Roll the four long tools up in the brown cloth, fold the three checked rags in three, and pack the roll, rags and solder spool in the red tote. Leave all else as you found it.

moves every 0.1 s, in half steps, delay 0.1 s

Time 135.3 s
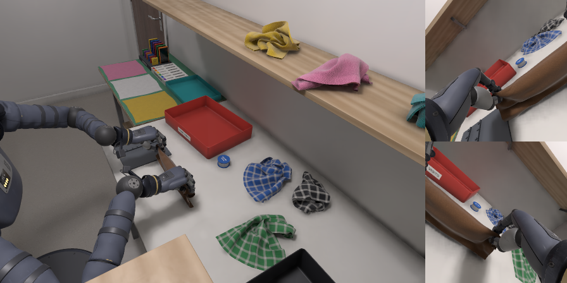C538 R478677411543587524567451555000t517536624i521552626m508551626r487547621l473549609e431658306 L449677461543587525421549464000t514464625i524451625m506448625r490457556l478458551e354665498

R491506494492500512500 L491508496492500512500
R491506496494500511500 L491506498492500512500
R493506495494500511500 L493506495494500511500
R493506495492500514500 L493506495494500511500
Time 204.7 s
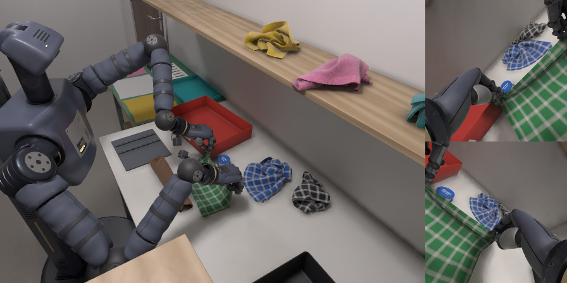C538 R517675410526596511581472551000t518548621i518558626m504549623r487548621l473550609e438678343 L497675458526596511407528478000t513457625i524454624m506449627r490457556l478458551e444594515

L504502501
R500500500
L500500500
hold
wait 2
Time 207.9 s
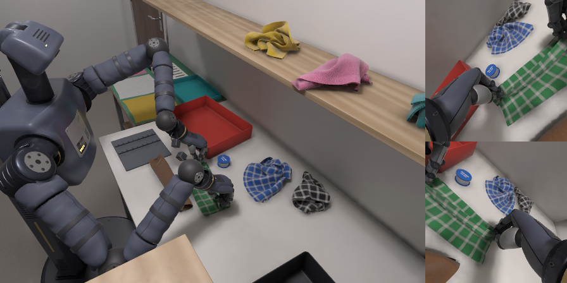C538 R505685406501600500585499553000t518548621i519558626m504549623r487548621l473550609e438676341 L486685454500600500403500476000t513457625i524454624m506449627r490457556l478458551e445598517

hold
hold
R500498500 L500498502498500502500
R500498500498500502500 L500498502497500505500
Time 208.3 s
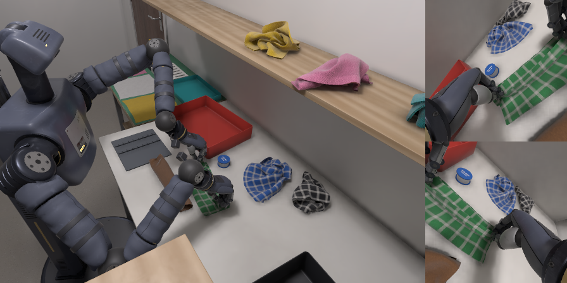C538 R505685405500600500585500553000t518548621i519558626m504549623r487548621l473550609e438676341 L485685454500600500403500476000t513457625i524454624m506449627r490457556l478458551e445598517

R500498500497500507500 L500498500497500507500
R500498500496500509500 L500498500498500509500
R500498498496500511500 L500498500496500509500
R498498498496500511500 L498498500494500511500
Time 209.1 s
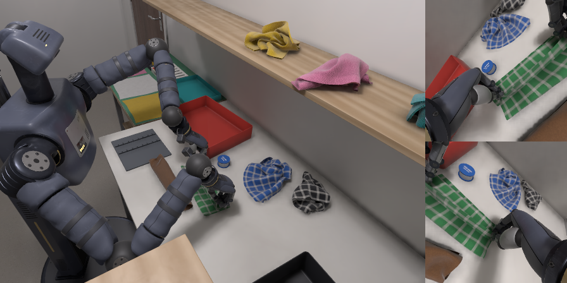C538 R504685405486599494584515552000t518548621i519558626m504549623r487548621l473550609e443673344 L484685453486599494404485477000t513457625i524454624m506449627r490457556l478458551e444599521

R495500497496500511500 L496500499494500511500
R495500497494500511500 L494502499496500511500e498500502
R491508496494500511500 L491510498496500511500
R489518494496500511500 L489516496496500511500
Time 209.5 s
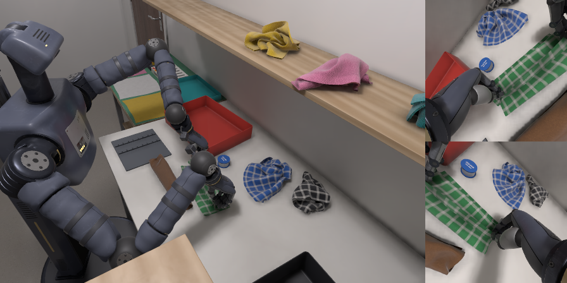C538 R502685404478597490582524551000t518548621i519558626m504549623r487548621l473550609e445671346 L483685453478597490406476477000t513457625i524454624m506449627r490457556l478458551e444600522

R489520496 L489520496
R491520498 L491520498
R491516498501500496500 L493516497502500498500
R493512497502500491500 L495512497503502493500
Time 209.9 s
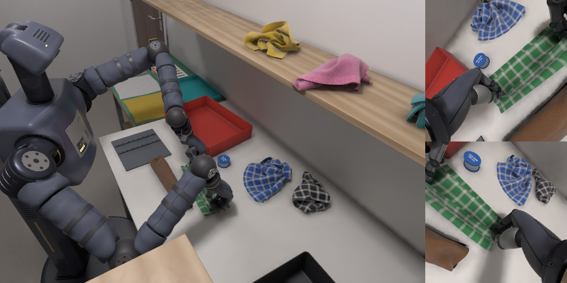C538 R500689403474596489581528551000t518548621i519558626m504549623r487548621l473550609e444673345 L481689452474596489407473478000t513457625i524454624m506449627r490457556l478458551e445603522

R495510497502500491500 L496508499502500491500
R498508498503500493500 L496506501502500491500
R500504500 L498506500
R500504500502500498500 L500506500502500498500
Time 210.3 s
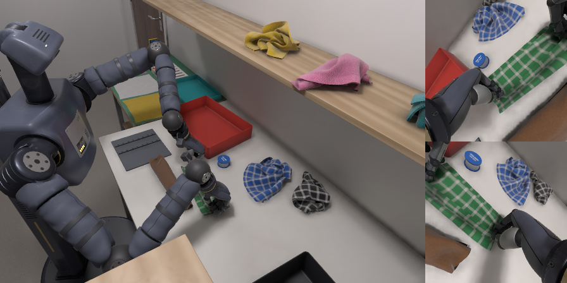C538 R499691403480598491583522552000t518548621i519558626m504549623r487548621l473550609e441675343 L480691452480598491405479478000t513457625i524454624m506449627r490457556l478458551e445603521

L500502500
hold
hold
hold
R500500500501500496500 L500500500501500496500
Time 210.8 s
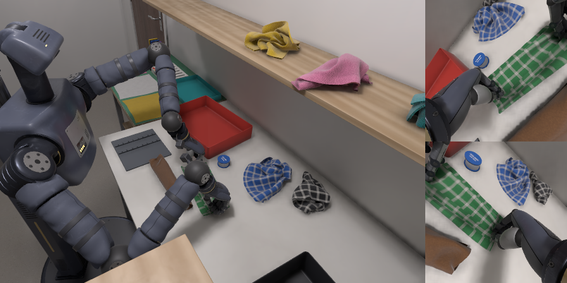C538 R499692403481598492583521552000t518548621i519558626m504549623r487548621l473550609e440675342 L480691452481598492405479477000t513457625i524454624m506449627r490457556l478458551e446603520

R498500498503500493500 L498500500503500493500
R498500498504500491500 L498500500504500491500
R498500498506500487500 L498502498506500487500e503490485
R498500498505500485500 L496502499507500484500
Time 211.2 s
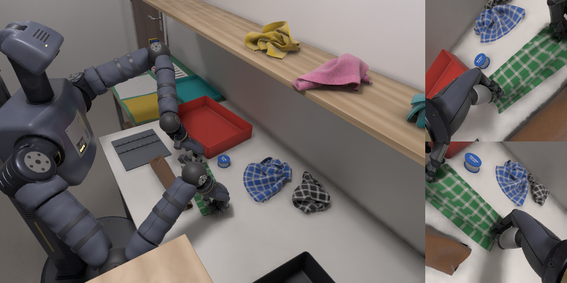C538 R499692403485599494584516552000t518548621i519558626m504549623r487548621l473550609e438677341 L480691452485599494404484477000t513457625i524454624m506449627r490457556l478458551e446603519

R498502498506500487500 L498500498505500485500
R498500498506500487500 L498500500504500489500
R498500498504500489500 L498500500504500491500
R498500498503500493500 L498500500504500491500
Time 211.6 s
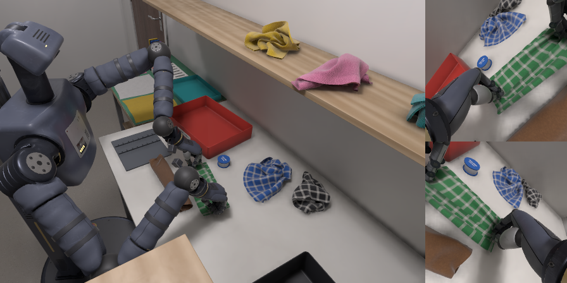C538 R499692403496600498585504553000t518548621i519558626m504549623r487548621l473550609e433679338 L480692452495600498403495476000t513457625i524454624m506449627r490457556l478458551e447602516

R500502500503500495500 L498500500503500493500
R500502500
L500502500
hold
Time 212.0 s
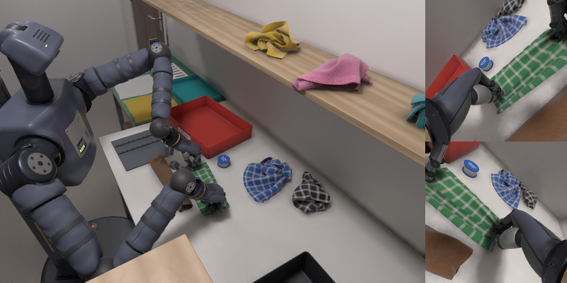C538 R499692403500600500585500553000t518548621i519558626m504549623r487548621l473550609e431680337 L480692452500600500403500476000t513457625i524454624m506449627r490457556l478458551e447602515

L500500500
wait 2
R500502500
L500502500
R500504500
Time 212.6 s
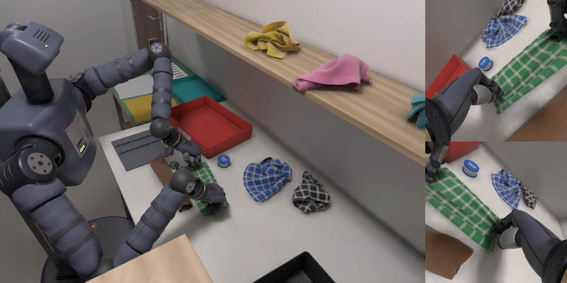C538 R499692403500600500585500553000t518548621i519558626m504549623r487548621l473550609e431680336 L480692452500600500403500476000t513457625i524454624m506449627r490457556l478458551e447602514

hold
hold
R500504500
hold
R500502500
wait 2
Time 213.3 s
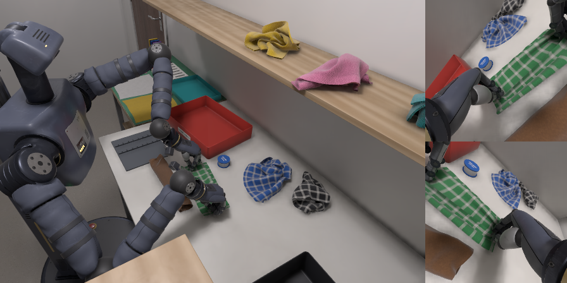C538 R499692403500600500585500553000t518548621i519558626m504549623r487548621l473550609e431680336 L480692451500600500403500476000t513457625i524454624m506449627r490457556l478458551e448602514

Rt501520489i501480492m500497498r500502500l499502500 Lt506466483i495511494m499516489r500500501
Rt499503497i502493496m500507500r500509501l499507501 Lt504487494i499498499m500502495r500502503l501502503
Rt498482503i502508499m500517502r500519501l498519501 Lt502511499i501483501m501487499r500501505l501502506
Rt497474503i502513499m500521502r500522501l500518500 Lt502522500i500477501m501480499r500501505l501502507
Rt497471504i501515500m500517502r501515499l500515499 Lt502526499i499477500m500480500r500501504
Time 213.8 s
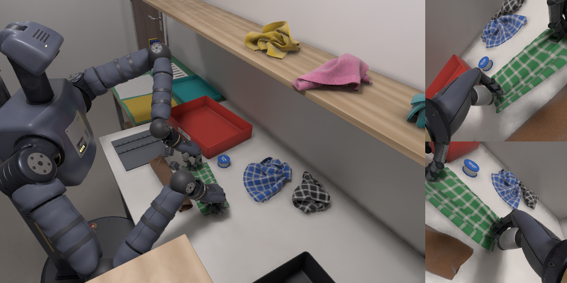C538 R499692403500600500585500553000t518546621i520560625m504555623r487557622l471558610e431680336 L480692451500600500403500476000t513456624i524448625m506445625r490459559l479460554e448602514

Rt499485501i501513500m500512501r500508499l501508499 L500500500t500517500i499486500m500488500r500500502l500501503
Rt500495500i501509500m500508501l501505500 Lt500506500i500495500m500497500r500500502
Rt500501500m500505500r500501500l501503500 Lr500500502l500500501
Rt500501500 Lt500499500i500501500r500500502
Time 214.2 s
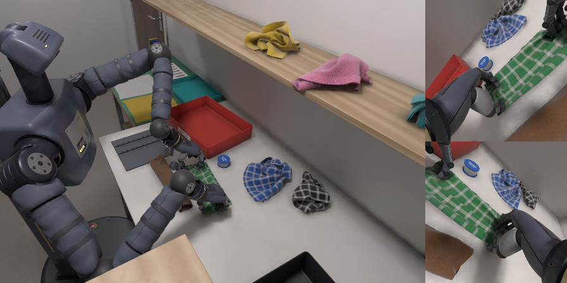C538 R499693403500600500585500553039t515520624i521575625m504573625r487572622l472573609e431680336 L480692452500600500403500476038t515480624i524427625m506427625r490459563l478461559e448602514

Ri500501500m500501500 Lt500499500r500500502
Ri500499500 L500502500
R500502500i500498501m500499501 Lr500501501
Ri500497501m500498501
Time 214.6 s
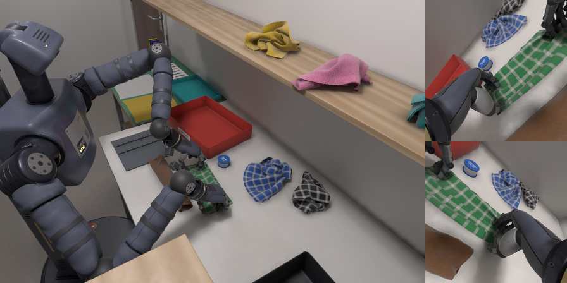C538 R499693403500600500585500553040t515521624i521576625m504575625r488573622l472575609e431680336 L480692452500600500403500476036t515479624i524428625m506428625r490459566l478461559e448602514

Ri500497500
Ri499497500m500498500
Ri499497500m500498500 L500502500
hold
Ri500498500m500499500 L500502500
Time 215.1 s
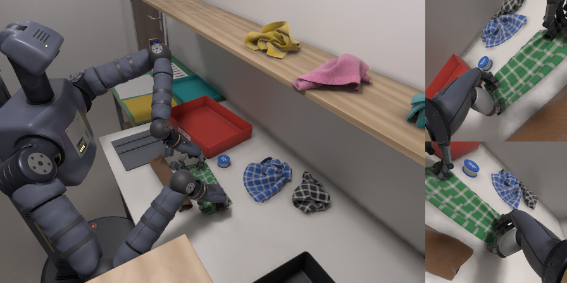C538 R499692403500600501585500553036t515521624i521573626m504572625r488573622l472575609e431680336 L480693452500600500403500476036t515479624i524428625m506428625r490460566l478461559e448602514

hold
L500502500
R500504500
Ri500499499 L500502500
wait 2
R500492498 L500492500
R498480498 L500480500
R500464500 L500464500
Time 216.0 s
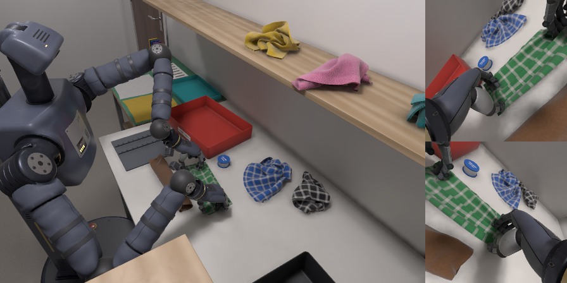C538 R499692403500600500585500553035t515521624i521571625m504572625r488573622l472575609e431680336 L480692452500600500403500476036t515478624i524428625m506428625r490460566l478461559e448602514

R502454502i500500501 L502452500
R506450501i500501501 L506450499e485464507
R512450498 L512452498
R516458497 L516458497
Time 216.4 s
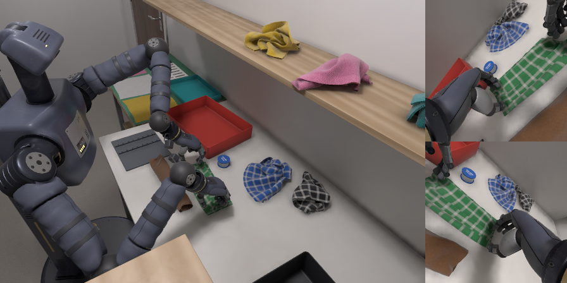C538 R500683403500600500585500553036t515521624i521572626m504572625r488573622l472575609e436677337 L480683452500600500403500476036t515478624i524428625m506428625r490460566l478461559e445596516

R516468497 L516468497
R514476497 L514476497
R510482498 L508484499
R504492499 L504490499
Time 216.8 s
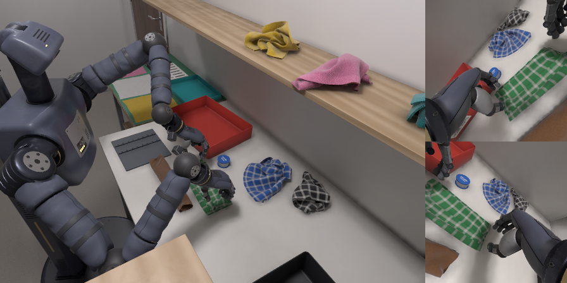C538 R503675402500600500585500553036t515521624i521572626m504572625r488573622l472575609e440673339 L484675451500600500403500476036t515478624i524428625m506428625r490460566l478461559e443593517

hold
hold
hold
R509500504500502498500t500503499i500497499m500499499r500496500l500496500 L515500503500506500500t500495500i500504500m500504500
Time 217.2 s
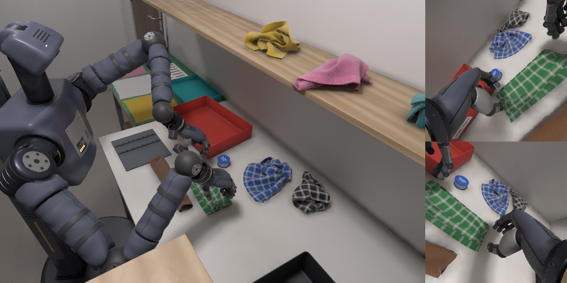C538 R504674402500600500585500553036t515521624i521572626m504572625r488573622l472575609e441672339 L484674451500600500403500476036t515478624i524428625m506428625r490460566l478461559e443592517

R520500508t501514497i500492498m500496499 L530500507500510500500
R533500512500502500500t500504500i500497500m500499500 L545502512500514500500t500496500i500504500m500504500e498506511
R541502515t501514497i500493499m500496499 L559502513500518500500t500493498i500503499m500503499r500500499
R548502517500502500500t499496502i500501501m500499501 L572500513500522500500t500499500i500501500m500501500r500499500
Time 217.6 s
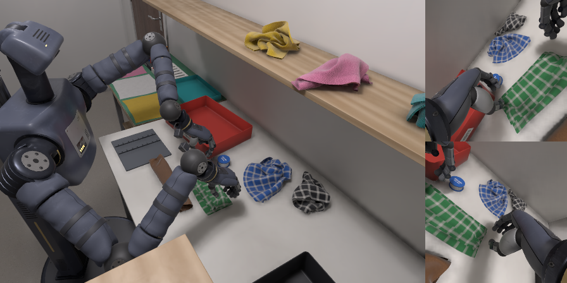C538 R509674404500600500586500551024t515529623i521567625m504569625r488569622l472571609e443671342 L492674452500600500401500485027t515474624i524432625m506432625r490460566l478461559e443593519

R553502521500504500500t500506498i500496499m500497499 L578502512500526500500t500493498i500503499m500503499r500500499
R557502520500504498500t499493502i500503501m500500501 L579502512500528498500t501488497i499505499m500506498r500500497l501500497e505520505
R557504520500504498500t500495501 L579502512500528498500t500503501i500500501m500500501r500500501l501500500e508520499
R553506521 L581500509500526498500r500500501e513526493
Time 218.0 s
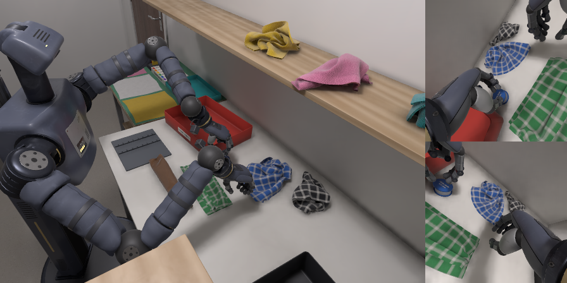C538 R521675408500600500587500549021t515531623i521566625m504567625r488569622l472571609e449668349 L509675455500600500400500505013t516464622i523436624m506436623r490460564l479461558e443598521

R552506519500504498500 L581502507500526500500m500496502l500500502e516532489
R555510520 L580506505500528500500e519538482
R553512521 L578508504500528498500e522546478
R548514519500502500500 L574514502500526498500e523552471
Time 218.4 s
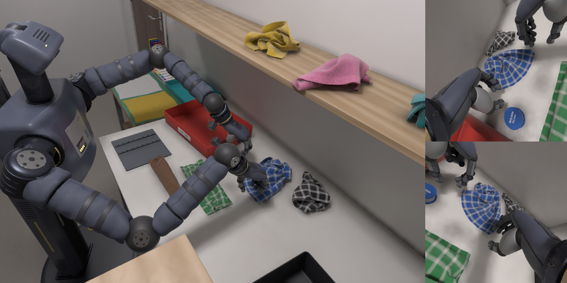C538 R533677413500600500588500548027t515526624i521567626m504568625r488569622l472571609e454664357 L527676457499600500403499525025t515474625i524433626m506433625r490460566l479461560e447605518

R544516516 L565522502500524498500e524556465
R535518514500502498500 L555524500500522498500
R529516511 L544522498500518498500
R520510508 L530518498500512500500
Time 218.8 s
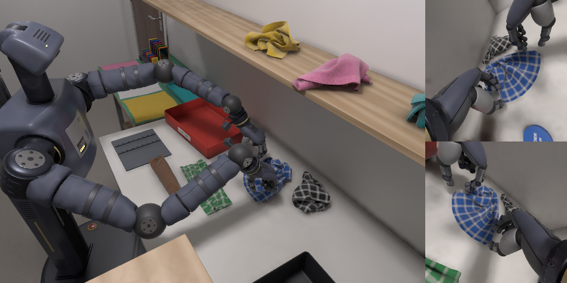C538 R542681416500600499589500547027t515526624i521568626m504568625r488569622l472571609e457660364 L541680457500600500409500542026t515474625i524433626m506433625r490460566l479461560e452617510

R515506505 L520512500502508500500
R507504503 L510504500
hold
L500500500500500498500
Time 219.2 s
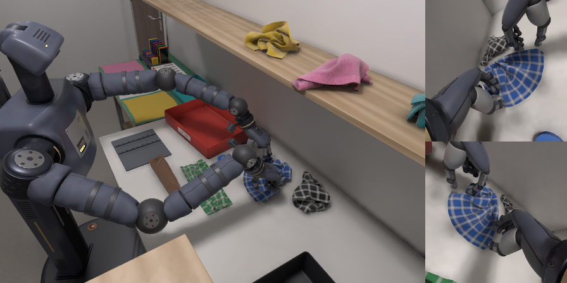C538 R545682417500600499589500546027t515526624i521568626m504568625r488569622l472571609e458658367 L545683457499600501411499546026t515474625i524433626m506433625r490460566l479461560e454623505

R500500500 L500500500
L500500500
L500500500
R500506500500502500500 L500506500500502500500
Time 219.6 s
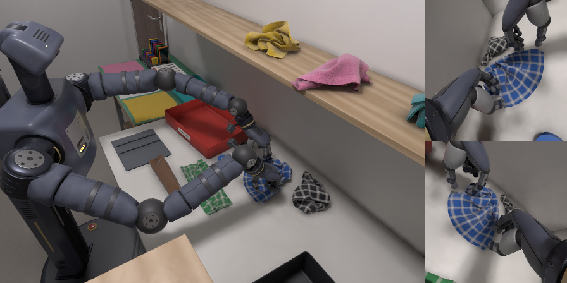C538 R545682417501600499589500546027t515526624i521568626m504568625r488569622l472571609e458658367 L545683457500600500411500546026t515474625i524433626m506433625r490460566l479461560e454623505

R498514500 L498514500500506500500
R498524500 L498524500500510500500
R500530498500502500500 L500530500500512500500
R500530498 L500530500500510500500
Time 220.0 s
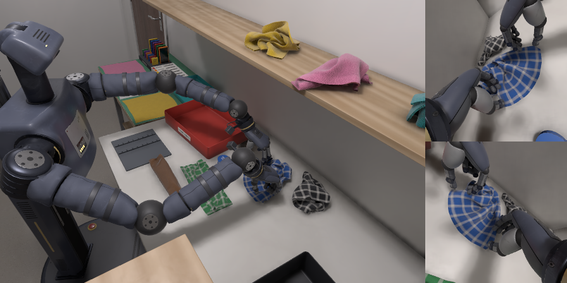C538 R545686417501600499589500545027t515526624i521568626m504568625r488569622l472571609e458660367 L545687457500600501414500551026t515474625i524433626m506433625r490460566l479461560e454625505

R500524500 L500524500500508500500
R498518500 L500518500500506500500
R498512500 L498512500500506500500
L498506502
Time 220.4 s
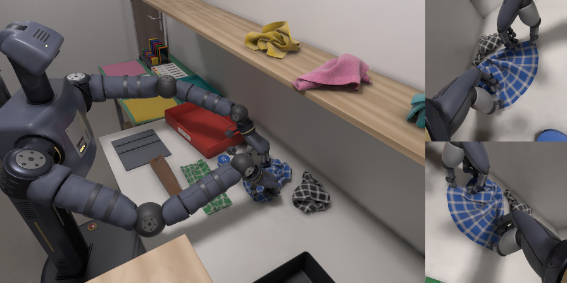C538 R545691417500600499589500545027t515526624i521568626m504568625r488569622l472571609e456662367 L545692457500600501417500556026t515474625i524433626m506433625r490460566l479461560e454630503

L500502502
R500500500
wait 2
R500502500 L500502500
R500506500 L500506500
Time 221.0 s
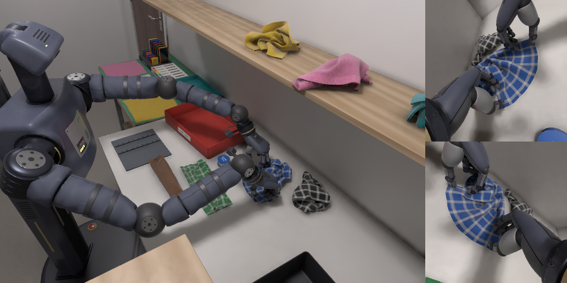C538 R545692417501600499589500545027t515526624i521568626m504568625r488569622l472571609e456663367 L545692457500600501418500557026t515474625i524433626m506433625r490460566l479461560e454631503

R500506500 L500508500
R500506500 L500506500
R500508500 L498506500
R500508500 Li500499500
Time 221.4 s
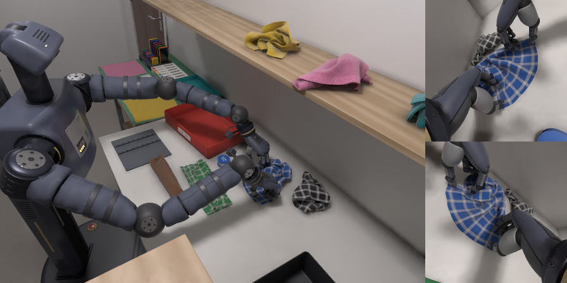C538 R545693417501600499589500545027t515526624i521568626m504568625r488569622l472571609e456663367 L545693457500600500418500557025t515474625i524433626m506433625r490460566l479461560e454632503

R500510500 L500508500
R500512500
Li500499500
hold
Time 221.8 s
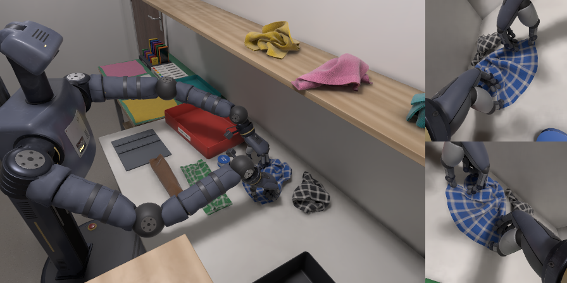C538 R545693417501600499589499545027t515526624i521568626m504568625r488569622l472571609e456663367 L545693457501600500418500557026t515474625i523433625m506433625r490460566l479461560e454632503

hold
L500510500m500499500
R500510500
Rt501499500
Li501499500
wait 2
Rt501504501i500495500m500495500r500495500l500495500 Lt500494500i500503501m500504501
L502508500
R500512500i500494500m500495500r500495500l500495500 L504508497i500504500m500505500
Rt501506500i500494500m500494500r500495500l500494500 L506510497t500495500i500506500m500506500
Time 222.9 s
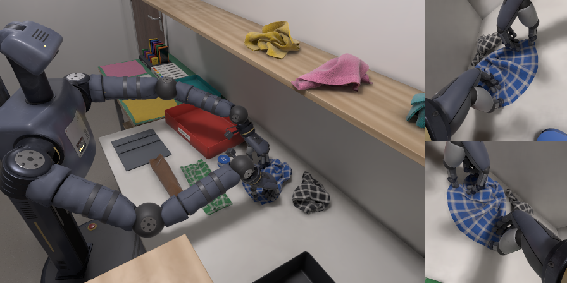C538 R544693417501600499589499545021t515528625i521563626m504564626r488564622l472567609e456663367 L545693457501600500418500557018t515469625i524435626m506436626r490460566l479461560e454632503

R502512500t500507499i500494500m500495500r500495500l500494500 Lt500495500i500506500m500506500
Rt500508499i500494500m500494500r500495500l500494500 L504510499t500495500i500505500m500505500
Rt500507500i500494500m500494500r500495500l500494500 L504512499t500495500i500506500m500506500
Ri500494500m500494500r500495500l500494500 L504510499t500495500i500506500m500505500
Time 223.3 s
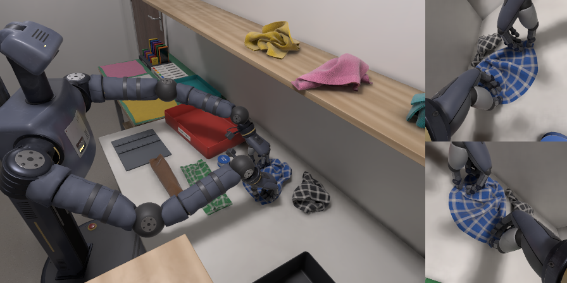C538 R545693417501600499589499545008t514534624i521556626m504557626r488559622l472560610e456663368 L546693456501600500418501557007t515464625i524442625m506442625r490460566l479461560e454632501

Rt501505500i500494500m500494500r500495500l501494500 L504510499t500495500i500505500m500505500
Rt501506500i500493499m500494500r500495500l501494500 L506512497t500494500i500506500m500505500
Rt501507499i500494498m500494499r500495500l501494500 Lt500493499i500506499m500505500
R502512498t501505499i500496499m500498499r500494500 L504510497t500493499m500506500
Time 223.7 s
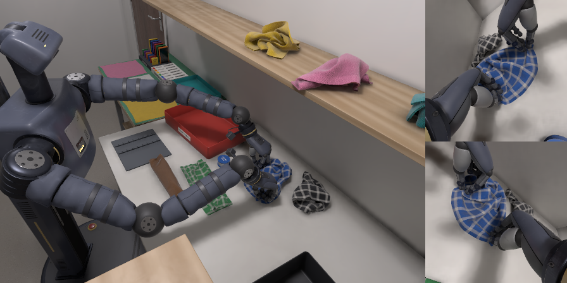C538 R545693418501600500589499545000t514538625i521551626m504551626r488553622l472552610e456663368 L546693456501600500418500557000t515462626i524449626m507448626r490460566l479461560e455633499

R502512498500502502500t502517494i499489496m500495497r500495500 Lt501489497i498504499m499504498
Rt504529487i498483493m501492495 L504512499t502475490i496510496m499510494r500500498l500500498
Rt505537480i497478489m501489494 Lt504462482i494516493m498516490r500500497
Lt505459479i494518491m498518489l501500497
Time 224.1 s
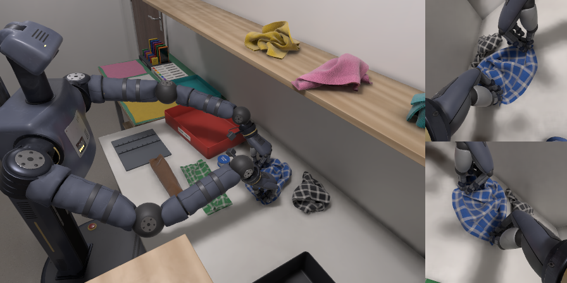C538 R545693417501600500590499544000t514540625i521550626m504550625r488547622l473549610e456663367 L547693455501600501418500557000t515461626i524450626m507449626r490460565l478461559e455633497

Rt506535481 Lr500500497
Lr500500497l501499498
Ri497479490 Lt505470483i495512494l501500498
L500506500r500500497l500500498
